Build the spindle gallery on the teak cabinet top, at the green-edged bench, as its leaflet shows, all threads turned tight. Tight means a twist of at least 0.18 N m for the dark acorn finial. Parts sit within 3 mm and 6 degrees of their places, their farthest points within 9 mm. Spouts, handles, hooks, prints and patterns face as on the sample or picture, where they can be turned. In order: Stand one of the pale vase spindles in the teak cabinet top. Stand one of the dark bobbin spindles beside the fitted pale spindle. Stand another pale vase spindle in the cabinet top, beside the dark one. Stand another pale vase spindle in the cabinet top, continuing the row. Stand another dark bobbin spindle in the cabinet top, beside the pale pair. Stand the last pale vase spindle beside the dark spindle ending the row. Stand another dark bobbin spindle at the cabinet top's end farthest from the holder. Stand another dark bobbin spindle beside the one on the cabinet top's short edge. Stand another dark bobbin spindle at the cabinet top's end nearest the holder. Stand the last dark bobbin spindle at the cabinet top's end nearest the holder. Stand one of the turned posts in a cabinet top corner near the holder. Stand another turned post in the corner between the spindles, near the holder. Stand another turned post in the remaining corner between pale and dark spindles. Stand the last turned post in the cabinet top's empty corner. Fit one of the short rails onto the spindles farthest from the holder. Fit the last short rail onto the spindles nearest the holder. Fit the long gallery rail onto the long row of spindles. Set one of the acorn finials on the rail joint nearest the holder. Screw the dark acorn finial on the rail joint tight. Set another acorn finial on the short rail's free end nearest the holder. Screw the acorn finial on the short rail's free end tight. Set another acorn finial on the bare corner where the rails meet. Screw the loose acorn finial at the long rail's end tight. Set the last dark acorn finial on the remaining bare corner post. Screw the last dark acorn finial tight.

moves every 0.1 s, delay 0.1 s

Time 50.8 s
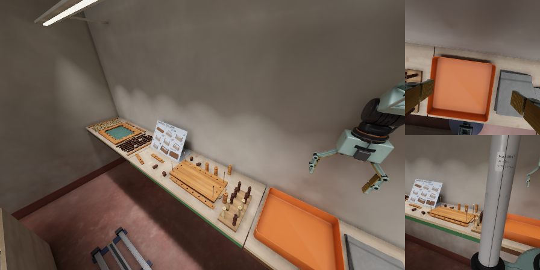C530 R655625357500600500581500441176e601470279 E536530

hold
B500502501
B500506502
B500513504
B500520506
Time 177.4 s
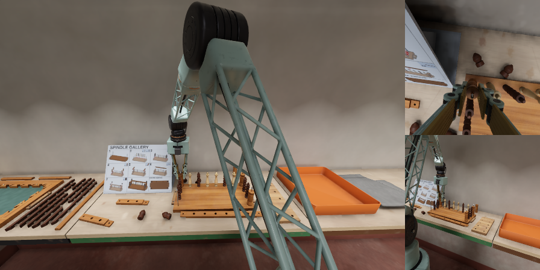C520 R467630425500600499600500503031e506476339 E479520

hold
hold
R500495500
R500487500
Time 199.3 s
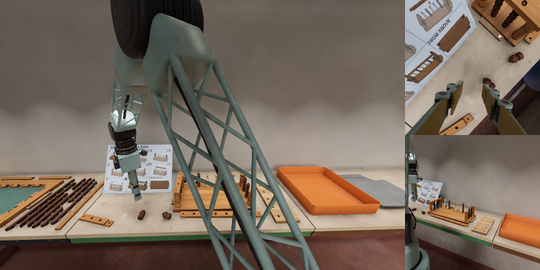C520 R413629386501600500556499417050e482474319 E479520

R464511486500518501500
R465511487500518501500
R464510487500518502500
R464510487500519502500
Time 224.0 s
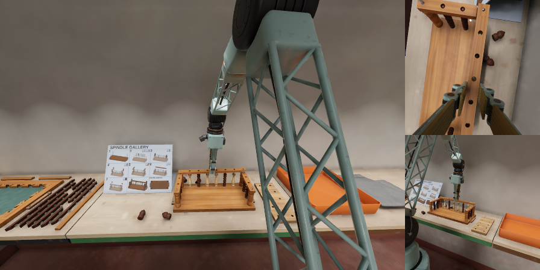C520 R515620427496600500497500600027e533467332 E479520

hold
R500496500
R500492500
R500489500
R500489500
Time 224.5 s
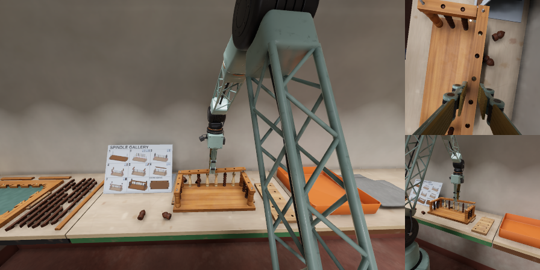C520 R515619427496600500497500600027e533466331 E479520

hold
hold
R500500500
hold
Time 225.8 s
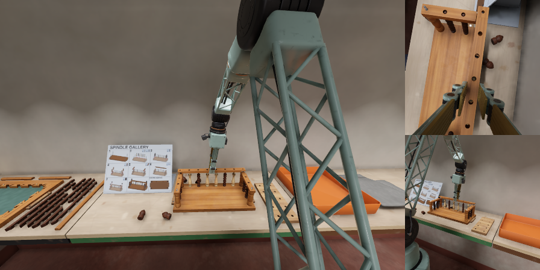C520 R515619427489599499497501600027e536467332 E479520

hold
R500503500
R500498500
R500494500
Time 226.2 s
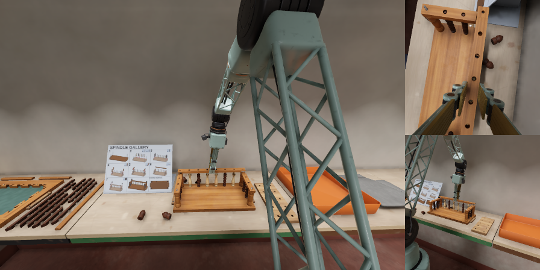C520 R515619427489599499497501600027e536467332 E479520

R500491500
R500494500
hold
hold
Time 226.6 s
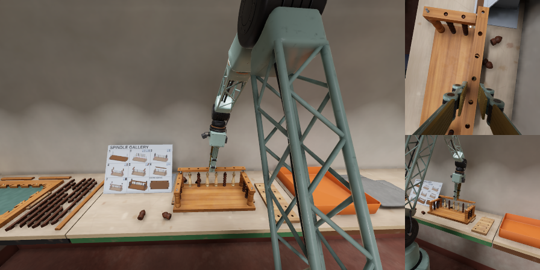C520 R515617427489599499497500600027e536466331 E479520

R502503500
R503507500
R503510500
R501509500501501500500
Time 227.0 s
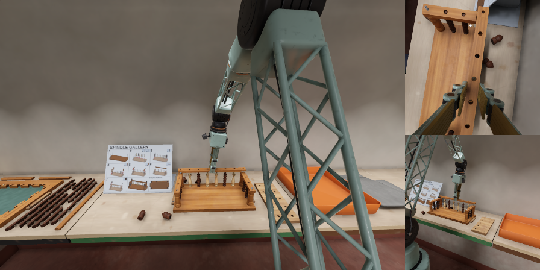C520 R515618427489599499497501600027e536466331 E479520

R500505500
hold
hold
R500501500
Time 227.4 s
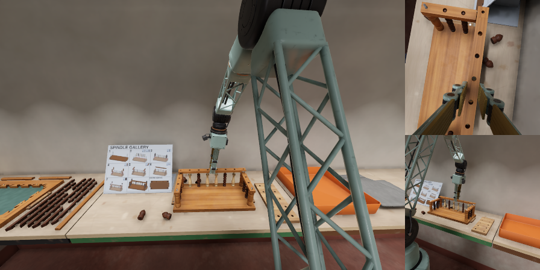C520 R516619427489599500497500600027e536466331 E479520

R500497500
R500493500
R500490500500500500500
R500493500
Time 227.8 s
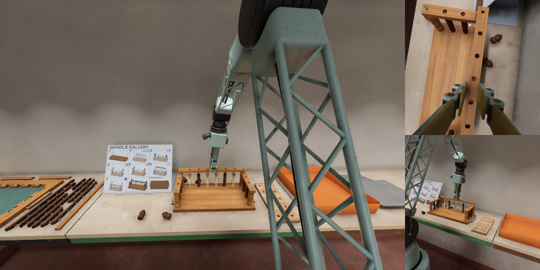C520 R516617427489599500498500600027e536466331 E479520

R500497500
hold
hold
R499504499
R499509498
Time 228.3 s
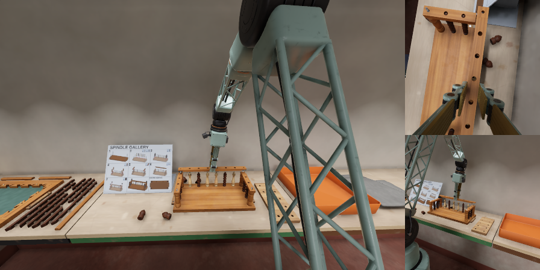C520 R516616427489599500497500600027e536466330 E479520

R499511499
R500508500
R500504500
hold
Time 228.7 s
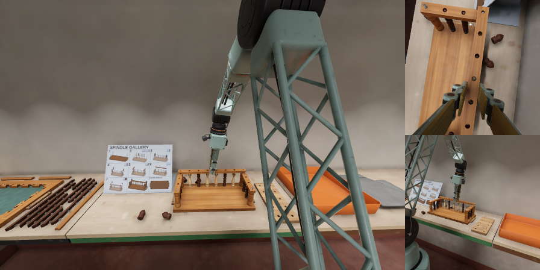C520 R515620426489599500497500600027e536466332 E479520

R500500500
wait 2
R500503501
R500506501
R500508501
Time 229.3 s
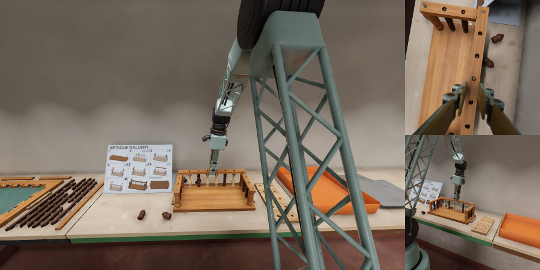C520 R515621426489599500497500600027e536467332 E479520

R500507501
R500508501500500500500
R500511500
hold
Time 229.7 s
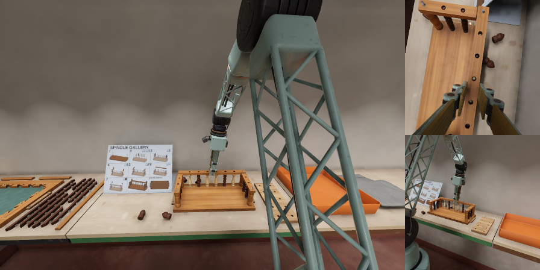C520 R515623427488599500497500600027e536467334 E479520

R500508500
hold
hold
R499503501
R499500501
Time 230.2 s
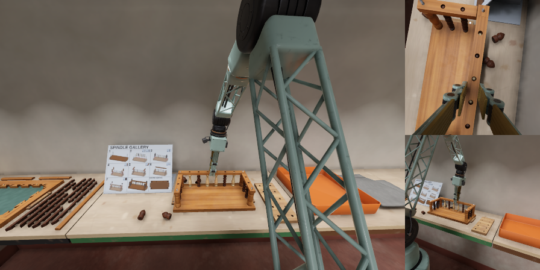C520 R515623427489599500497500600027e536468334 E479520

hold
R499501501
R499505501
R499508501
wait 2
R499504501
R499500501
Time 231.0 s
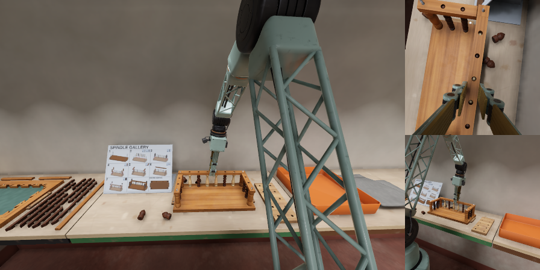C520 R515623427489599499497500600027e536468334 E479520

hold
R498501501
R499504501
R499507501
R499508501
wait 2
R499504501
R499500501
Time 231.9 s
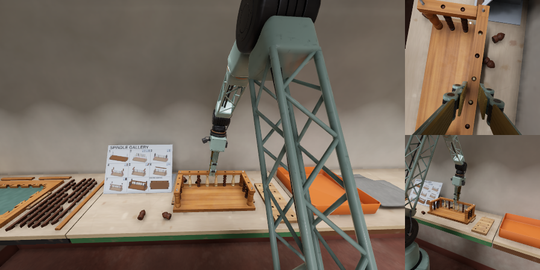C520 R515623427489599500497500600027e536468334 E479520

hold
R499501501
R499504501
R499507501
R499508501
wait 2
R500504501
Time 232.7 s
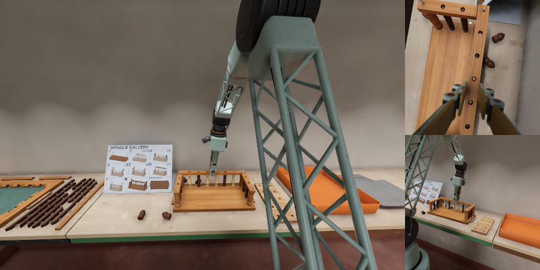C520 R515623427489599500497500600027e536468334 E479520

R500500501
hold
R500502501
R500505501
R501508501
hold
R500509501
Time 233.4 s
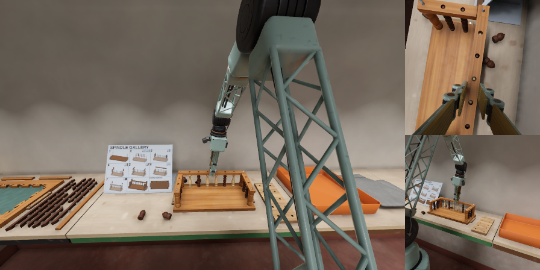C520 R515623427488599500497500600027e536468334 E479520

hold
hold
R500503501
R500500501
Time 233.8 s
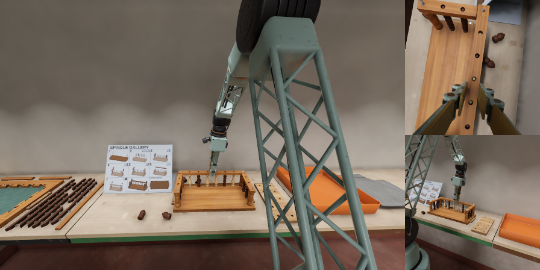C520 R515624427488599499497500600027e536468335 E479520

hold
R499501501
R499504501
R499507501
R500508501
hold
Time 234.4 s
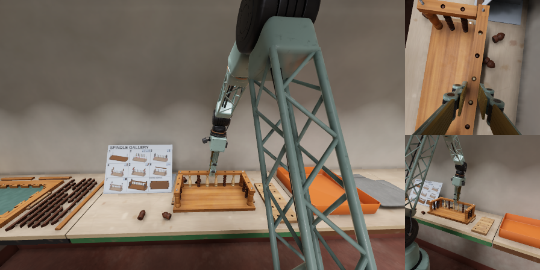C520 R515624427488599499497500600027e536468335 E479520

hold
R499504500
R499500500
hold
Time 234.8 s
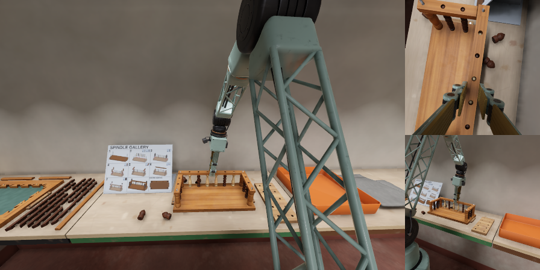C520 R515624427488599499497500600027e536468334 E479520

R500501500
R500504500
R500507500
R500508500
hold
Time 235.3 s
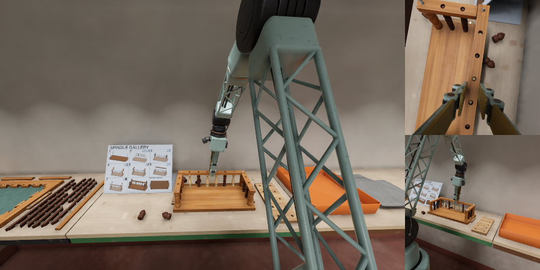C520 R515624427488599500497500600027e536468334 E479520

hold
R499505500
R499503500
R499500499
R500499499
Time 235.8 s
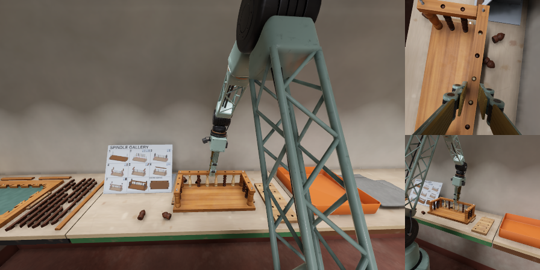C520 R515624427488599500497500600027e536468334 E479520

R500498499
R500499499
R500500499
R500502499
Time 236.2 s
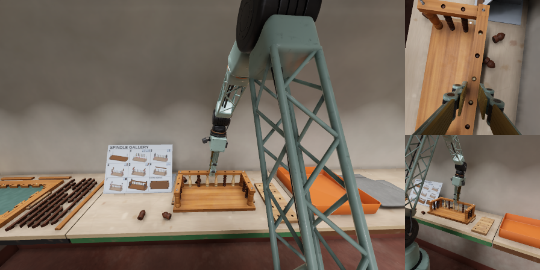C520 R515624426489599500497500600027e536467334 E479520

R500503499
R500504500
R500505500
R500505500
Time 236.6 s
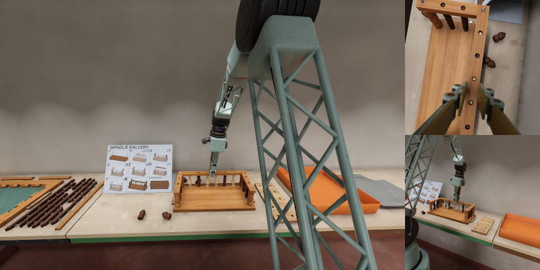C520 R515625426489599500497500600027e535468334 E479520

hold
hold
R500502500
R500500499500500500515
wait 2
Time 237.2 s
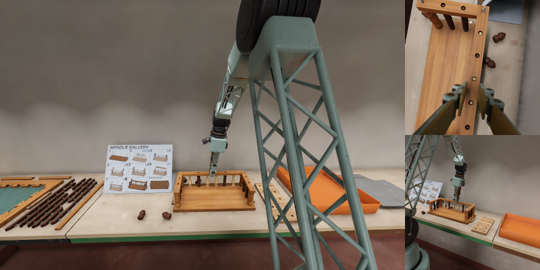C520 R515625426488599500497500600027e536468334 E479520

hold
hold
hold
R499498501
R500491501
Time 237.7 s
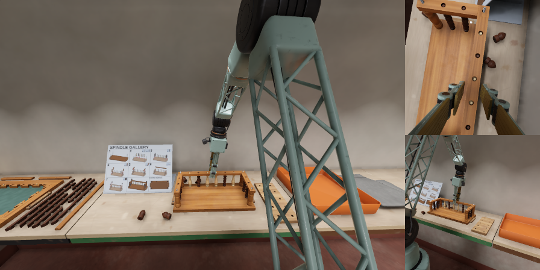C520 R515625426488599500497500600042e536468334 E479520

R500484500500501499495
R499480500499506499500
R496481502499512498500
R494485505498516498500
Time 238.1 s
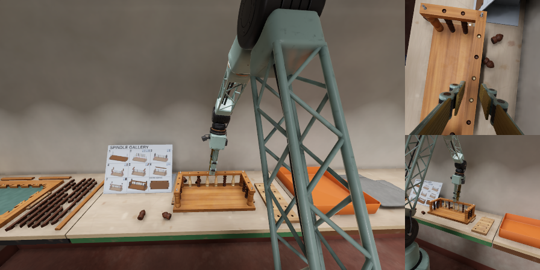C520 R515620426489599500499500600038e536466331 E479520

R491489506498518498500
R489494508498519498500
R488495508498519498500
R487496508498519498500
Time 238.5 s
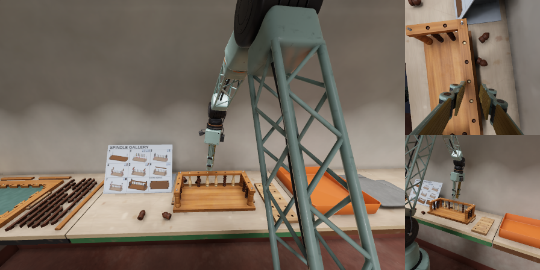C520 R512614429492600500526502597037e533466330 E479520

R487497509498519498500
R487498508498519498500
R487498509498519498500
R487500508498519499500
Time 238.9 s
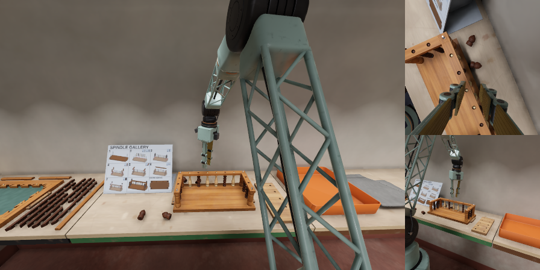C520 R506612432496600498552504585037e530468333 E479520

R487502508498518499500
R488506508498518500500
R489508508498519500500
R491510506497519500500
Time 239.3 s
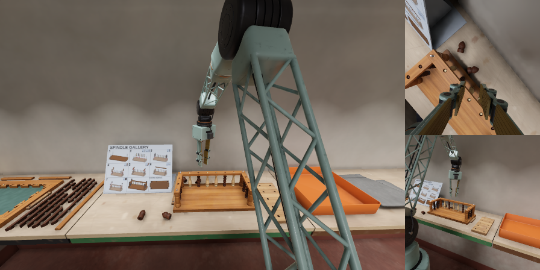C520 R501613436497600496574505567037e526471338 E479520

R492512505497519500500
R493513505498519500500
R494514504498519500500
R495515503498519501500
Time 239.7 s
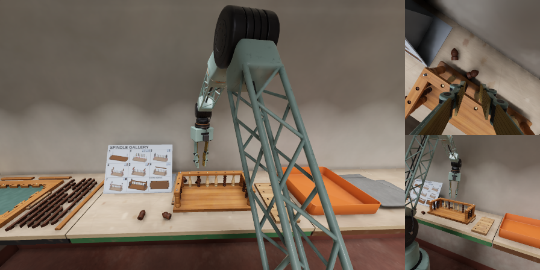C520 R497618438496600493590507543037e524475344 E479520

R496515502498519501500
R497514502498518501500
R497516502497518501500
R498516501497519501500
